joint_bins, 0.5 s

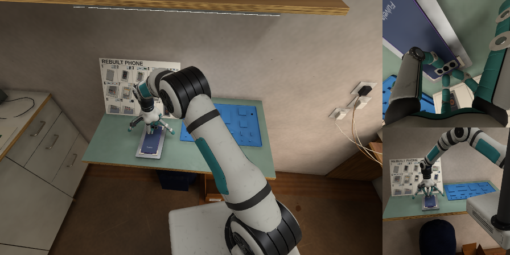R joints -25 55 76 0 49 39, 644 269 27, 0 0 -100, 97 -25 0, 26, tips 0 -21 133, 112 -36 129, 12 17 133, -13 16 133, -112 -36 129. Torso joints 818. Base. Camera 17 176 817, 60 -11 -80, -17 -99 0

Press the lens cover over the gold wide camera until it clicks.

128 126 127 127 129 129 42 128 128 128 128 128 128 128 128 128 128 128 128 128 128 128 128 128 128 128
